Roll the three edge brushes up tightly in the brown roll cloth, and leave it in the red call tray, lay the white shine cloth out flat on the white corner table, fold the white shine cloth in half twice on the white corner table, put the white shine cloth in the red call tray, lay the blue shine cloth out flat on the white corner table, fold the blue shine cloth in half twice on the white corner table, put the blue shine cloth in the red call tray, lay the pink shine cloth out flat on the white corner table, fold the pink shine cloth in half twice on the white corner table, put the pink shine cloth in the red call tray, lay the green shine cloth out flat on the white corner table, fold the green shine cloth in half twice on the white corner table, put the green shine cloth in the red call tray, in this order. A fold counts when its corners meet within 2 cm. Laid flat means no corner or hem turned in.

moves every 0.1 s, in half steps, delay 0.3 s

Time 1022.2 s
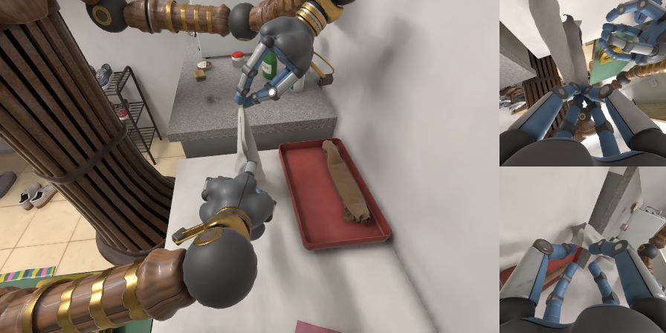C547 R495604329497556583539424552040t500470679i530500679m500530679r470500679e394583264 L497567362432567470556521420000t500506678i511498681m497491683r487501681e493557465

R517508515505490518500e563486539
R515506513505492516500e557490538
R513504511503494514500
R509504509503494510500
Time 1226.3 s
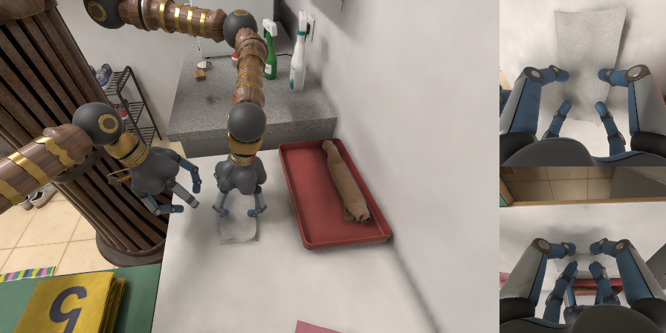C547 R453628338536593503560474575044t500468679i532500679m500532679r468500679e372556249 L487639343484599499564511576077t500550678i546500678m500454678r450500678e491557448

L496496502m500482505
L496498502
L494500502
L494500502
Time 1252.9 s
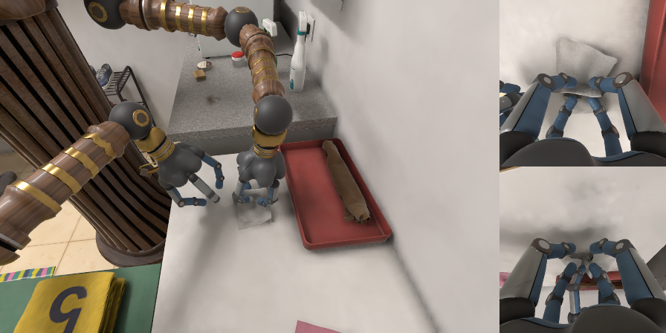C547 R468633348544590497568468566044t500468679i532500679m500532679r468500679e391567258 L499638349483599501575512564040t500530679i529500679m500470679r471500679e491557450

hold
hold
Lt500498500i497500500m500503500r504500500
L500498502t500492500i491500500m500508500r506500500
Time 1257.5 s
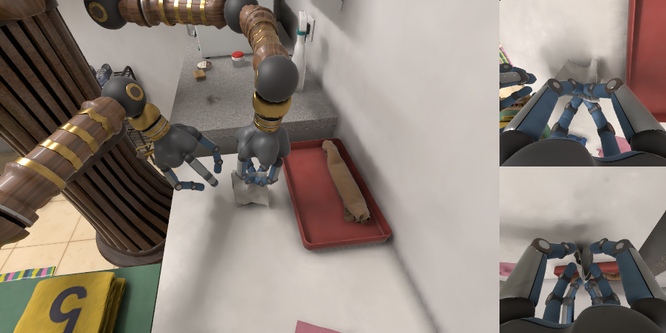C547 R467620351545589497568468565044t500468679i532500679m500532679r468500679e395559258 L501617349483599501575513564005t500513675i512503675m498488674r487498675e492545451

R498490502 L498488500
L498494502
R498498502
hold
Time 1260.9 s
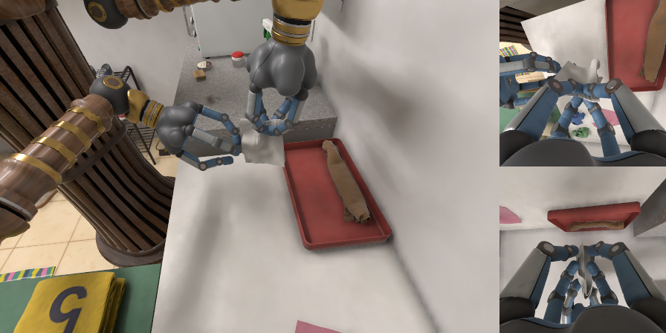C547 R486597352585553493543440568029t500476679i525500679m500525679r476500679e395560259 L509577350483599501575513564005t500513675i512503675m498488674r487498675e490525448

hold
L498498504
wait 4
R504506504t500502499i497500499m500498499r503500499
R508514503t500505498i492500497m500493497r508500497
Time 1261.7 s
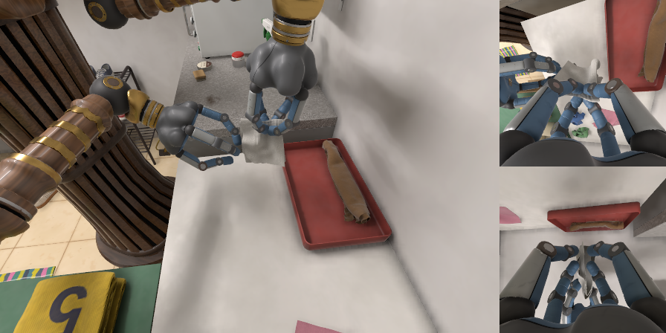C547 R486596352585553493543440568029t500476679i525500679m500525679r476500679e395560259 L509577350483599501575512564005t500513675i512503675m498488674r487498675e490525448

R512520503t500501500i499500500m500499500r501500500 L498500504
R512522503r498500501
R514520503
R514516503500502500500t500501501i500500501m500500501r499500501
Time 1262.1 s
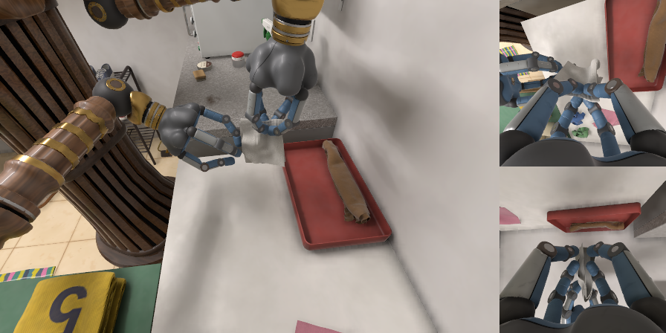C547 R488599352585553493543440568023t500479678i520500678m500521677r480500678e395562259 L509577350483599501575512564005t500513675i512503675m498488674r487498675e490525448

R514510503t500502499i496500498m500497499r504500498
R516504503t500501500i499500500m500499500r501500500
R516502503
R516502503
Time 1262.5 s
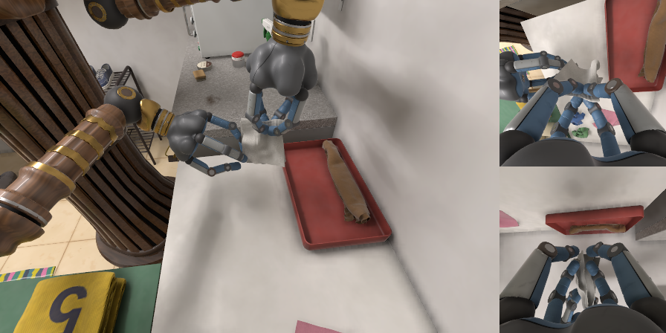C547 R491603352585553492543440567025t500478679i523500679m500523679r477500679e397565261 L509577350483599501575512564005t500513675i512503675m498488674r487498675e490525448

R514502501e504496500
R512500499
R510500501
R506500502
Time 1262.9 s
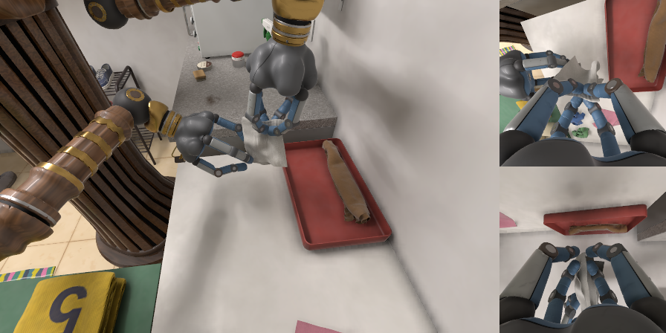C547 R495604352584553492544440567024t500478679i521500679m500522678r479500679e398565261 L509577350483599501575512564005t500513675i512503675m498488674r487498675e490525448

R502498502
hold
hold
Rt500503500i497500500m500498501r503500500
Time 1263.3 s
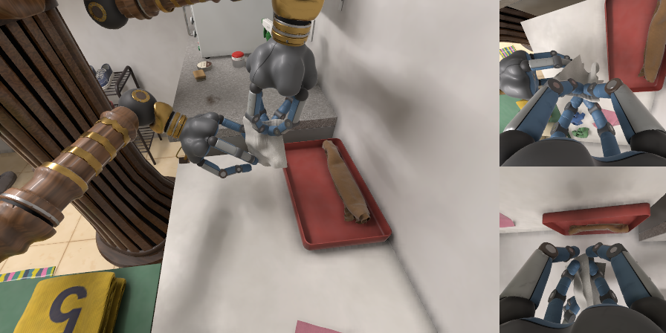C547 R497605352584553492544440567024t500478679i522500679m500522678r478500679e398564262 L509577350483599501575512564005t500513675i512503675m498488674r487498675e490525448

Rt500505500i495500500m500496500r505500500
Rt500505500m500495500r506500500
Rt500505500i495500500m500494500r506500500
Rt500505500i495500500m500495500r506500500
Rt500505500i495500500m500495500r506500500
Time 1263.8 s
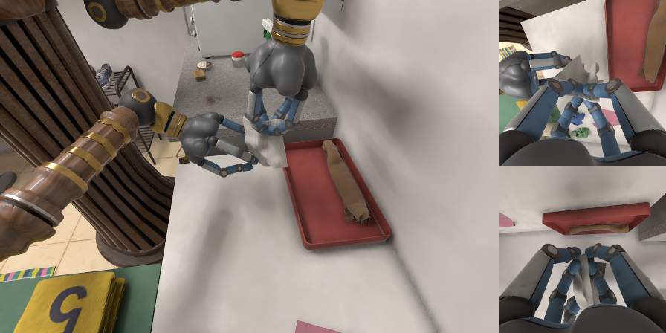C547 R497604352585553492543440567017t500483679i518500679m500519679r482500679e398564262 L509577350483599501575512564005t500513675i512503675m498488674r487498675e490525448

Rt500505500i494500500m500494500r507500500
Rt500506500i494500500m500494500r507501499
Rt500506499i493500499m499493499r510501500
Rt500508499i491500501m499490500r511501499
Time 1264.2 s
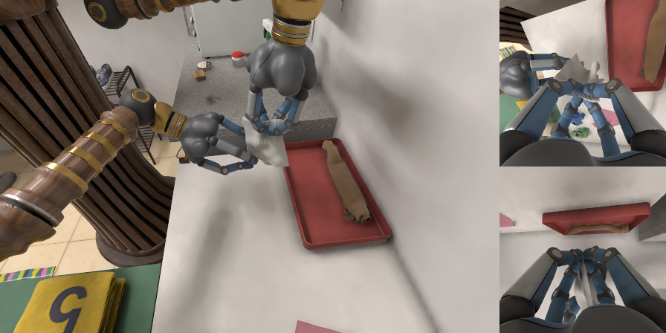C547 R497604352585553492543440567007t500488680i513500680m501515680r487499681e398564262 L509577350483599501575512564005t500513675i512503675m498488674r487498675e490525448

Rt500509499i490499499m499489499r511500497
R496498502t500510498i490499497m499487497r510500496
Rt500512493i481499491m498480491r520501490
Rt500520487i470499483m498468482r533501482
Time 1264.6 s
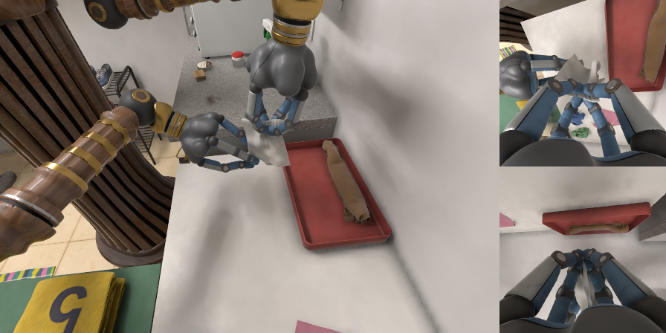C547 R497604352585553492543440567003t500491682i511501684m502513684r489499684e398564262 L509577350483599501575512564005t500513675i512503675m498488674r487498675e490525448

Rt500527481i459499474m499457473r544501472
hold
Rt500526483
hold
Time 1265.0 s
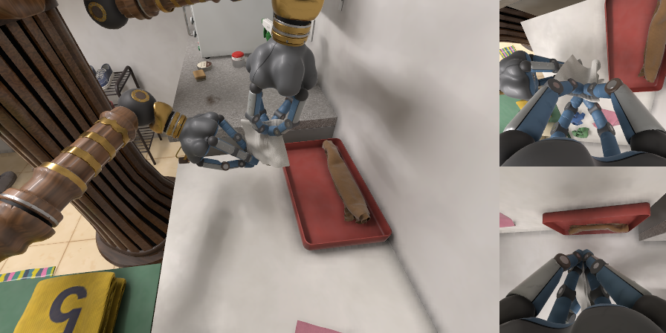C547 R497604352585553492543440567001t500491681i509501684m502512684r490500684e398564261 L509577350483599501575512564005t500513675i512503675m498488674r487498675e490525448

hold
hold
hold
hold
hold
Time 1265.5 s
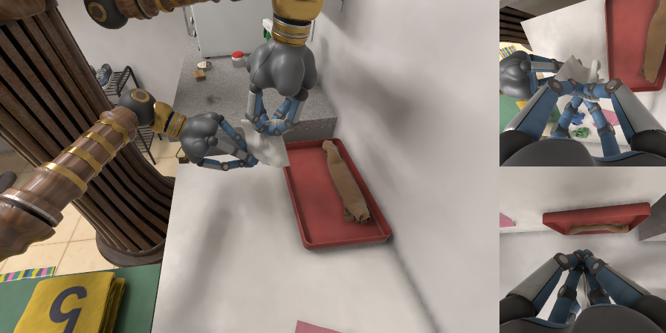C547 R497604352585553492543440567001t500491681i509501683m501512684r490499684e398564261 L509577350483599501575512564005t500513675i512503675m498488674r487498675e490525448

hold
hold
hold
hold
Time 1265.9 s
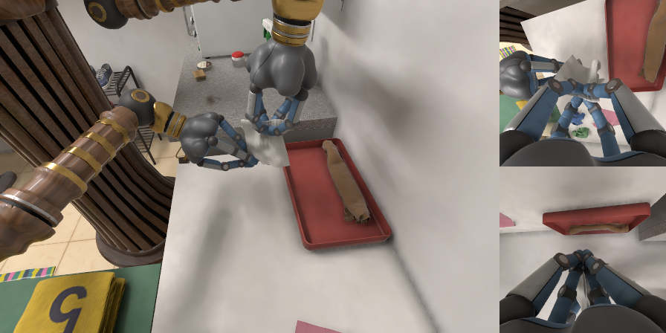C547 R497604352585553492543440567001t500491681i509501683m501512684r490499684e398564261 L509577350483599501575512564005t500513675i512503675m498488674r487498675e490525448

hold
hold
hold
hold
